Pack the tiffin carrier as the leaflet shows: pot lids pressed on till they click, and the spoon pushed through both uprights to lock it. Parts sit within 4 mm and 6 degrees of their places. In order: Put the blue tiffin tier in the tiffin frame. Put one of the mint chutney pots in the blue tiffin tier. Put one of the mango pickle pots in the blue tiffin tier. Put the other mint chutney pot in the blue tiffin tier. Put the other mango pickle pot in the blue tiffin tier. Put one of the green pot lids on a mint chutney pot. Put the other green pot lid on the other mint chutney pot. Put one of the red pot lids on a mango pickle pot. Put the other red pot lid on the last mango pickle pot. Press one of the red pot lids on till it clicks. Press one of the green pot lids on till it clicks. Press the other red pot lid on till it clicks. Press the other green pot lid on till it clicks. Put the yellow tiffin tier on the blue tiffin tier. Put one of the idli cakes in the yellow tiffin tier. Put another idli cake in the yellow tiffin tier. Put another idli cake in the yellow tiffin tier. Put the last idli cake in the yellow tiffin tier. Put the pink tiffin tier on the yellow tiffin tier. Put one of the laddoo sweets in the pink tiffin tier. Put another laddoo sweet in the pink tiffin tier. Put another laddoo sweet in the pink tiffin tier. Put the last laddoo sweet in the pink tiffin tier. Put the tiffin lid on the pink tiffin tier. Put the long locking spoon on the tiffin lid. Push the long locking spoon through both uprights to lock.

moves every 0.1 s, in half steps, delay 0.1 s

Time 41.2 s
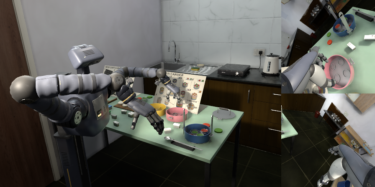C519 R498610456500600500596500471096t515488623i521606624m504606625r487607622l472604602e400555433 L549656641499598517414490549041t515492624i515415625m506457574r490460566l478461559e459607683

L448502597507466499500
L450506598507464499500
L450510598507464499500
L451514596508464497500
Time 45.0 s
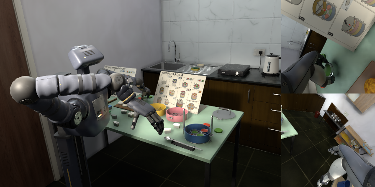C519 R498610456500600500596500471096t515488623i521606624m504606625r487607622l472604602e400555433 L500684735479594526422500437026t515483624i515426625m506457572r490460563l479460558e420608683

L500496500m500500497l500500498
L500474500m500500497r500500497l500500498e492498498
Re500494500 L502446496e485492495
L507424479500502500500m500500497r500499497l500499498e485482495
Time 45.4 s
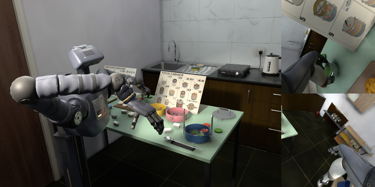C519 R499610456500600500596500471096t515488623i521606624m504606625r487607622l472604602e400555433 L500682735479594527422500437026t515482624i515426625m506457568r490460560l479460555e419608683

L518416457500504500500e485482495
L531430433500506500500m500500497r500499498l500499498
L542454414500508500500
L547472405499510502500
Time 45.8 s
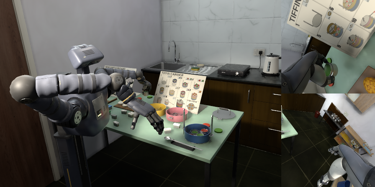C519 R498610456500600500596500471096t515488623i521606624m504606625r487607622l472604602e400554433 L503666727480594527420500440026t515482624i515426625m506457565r490459558l478459553e416605682

L548480401499510502500m500499499r500499499l500499499
L548482401500510500500e532502508
L548480401500510500500e540510510
L546478402500510500500
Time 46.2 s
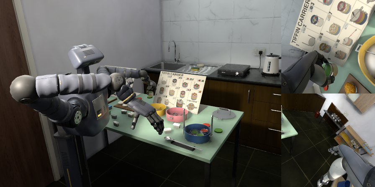C519 R498610456500600500596500471096t515488623i521606624m504606625r487607622l472604602e400555433 L515661704482594529416500446027t515482624i515426625m506456563r490458556l478458551e424605684

L547478403500510500500
L547482403499510502500
L548480401499510502500
L546480400500510500500
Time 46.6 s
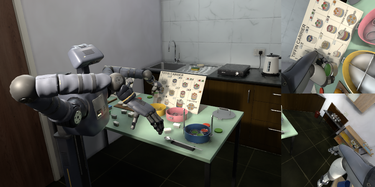C519 R498610456500600500596500471096t515488623i521606624m504606625r487607622l472604602e400554433 L524657685483594530412500452027t515482624i515426625m506456563r490458556l478458551e434605685

L546480400498510499500
L547480403498510499500
L547480403500510500500
L546480400500510500500
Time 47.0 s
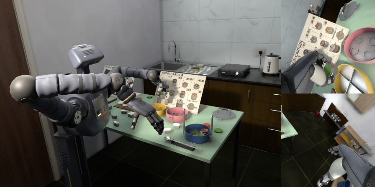C519 R498610456500600500596500471096t515488623i521606624m504606625r487607622l472604602e400554433 L534653664486594531409500459027t515482624i515426625m506456563r490458556l478458551e451606685

L546480400500510500500
L546480402500510500500
L547480403500510500500
L548478401500512500500
